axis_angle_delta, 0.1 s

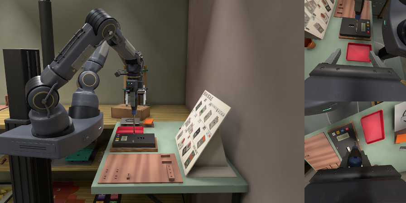R 327 149 197, 0 0 -100, 5 100 0, 33. L 296 315 159, 14 -69 -71, -98 -20 0, 89. Base. Camera 616 -1023 443, -16 97 -19, 99 17 1

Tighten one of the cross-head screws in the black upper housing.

right position: -0.1 -0.1 -0.3; rotation: 0.01 -0.02 -1.00 29.0; gripper: 0.0
left position: 0.0 0.0 0.0
base: 0.0 0.0 0.0
